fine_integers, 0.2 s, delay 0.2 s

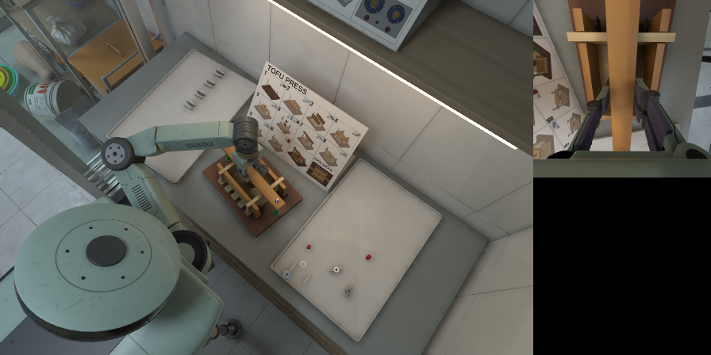R 570 74 148, 0 -1 -100, -98 18 0, 35. Base. Camera 234 -267 1212, 31 24 -92, 63 -77 1
56990,7400,14814,20007,-24124,90,3543,0,0,0

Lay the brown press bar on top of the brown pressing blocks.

56990,7399,14014,20016,-24122,117,2667,5,-4,-1
